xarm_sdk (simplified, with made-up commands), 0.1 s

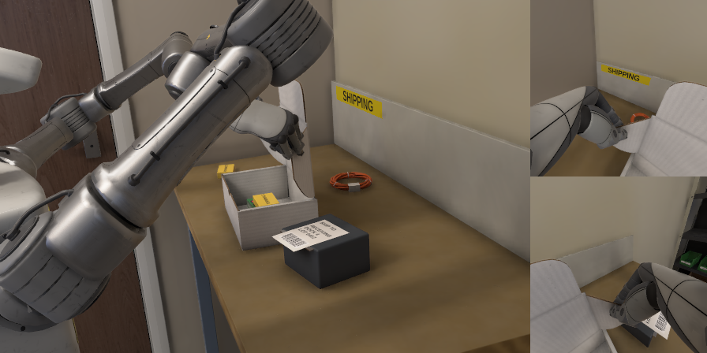R 588 -65 202, 60 16 -78, 25 -97 0, 0, tips 17 41 134, 18 54 135, 7 49 68, -11 46 60. L 715 218 202, 29 -55 -78, -89 -45 -1, 0, tips 17 -43 134, 19 -56 136, 7 -48 68, -11 -46 60. Base. Camera -45 -881 506, 53 78 -32, 81 -59 -9
right.set_servo_cartesian([588.4, -65.1, 202.0, 180.0, -38.4, 14.7])
right.set_gripper_position(0)
right.move_thumb(17.0, 41.0, 134.0)
right.move_index(18.2, 53.9, 135.1)
right.move_middle(6.8, 48.5, 67.5)
right.move_ring(-10.8, 46.3, 60.2)
left.set_servo_cartesian([714.9, 218.2, 201.7, -179.4, -38.5, -63.5])
left.set_gripper_position(0)
left.move_thumb(17.3, -42.8, 134.2)
left.move_index(18.8, -55.6, 135.8)
left.move_middle(7.0, -48.2, 68.0)
left.move_ring(-10.9, -46.2, 60.0)
base.move(0.0, 0.0, 0.0)

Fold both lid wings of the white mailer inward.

right.set_servo_cartesian([581.6, -48.9, 200.2, 180.0, -38.3, 13.9])
right.move_thumb(19.7, 63.5, 125.0)
right.move_index(22.4, 31.7, 124.3)
right.move_middle(6.8, 48.0, 67.9)
right.move_ring(-10.7, 45.5, 60.7)
left.set_servo_cartesian([698.6, 211.5, 199.9, -179.6, -38.4, -62.8])
left.set_gripper_position(2)
left.move_thumb(19.9, -66.5, 123.7)
left.move_index(22.7, -30.7, 124.4)
left.move_middle(7.0, -47.5, 68.4)
left.move_ring(-10.8, -46.1, 60.3)
